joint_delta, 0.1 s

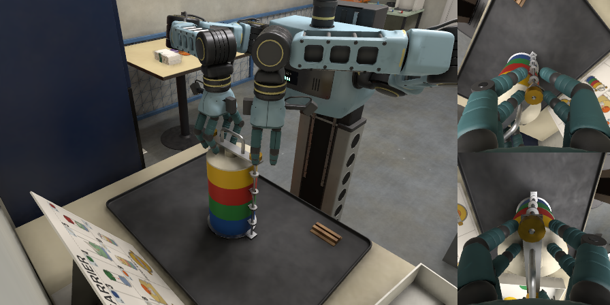R joints 101 12 -88 84 -79 94 72, 458 18 233, 1 3 -100, -100 0 -1, 38, tips 19 -27 131, 19 27 131, -19 27 131, -19 -27 131. L joints 122 41 -109 104 -66 88 96, 448 152 256, 1 0 -100, 79 61 0, 14, tips 19 15 131, 19 -15 131, -19 -19 132, -19 20 132. Torso joints 674. Base. Camera 891 513 629, -57 -61 -55, -73 69 0

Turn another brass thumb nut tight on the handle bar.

R494492488494494500500501t500500500i500500500m500503501r500500501 L472502528479483518244486t500481490i500528484m500531484r500468483 T499 B500500500
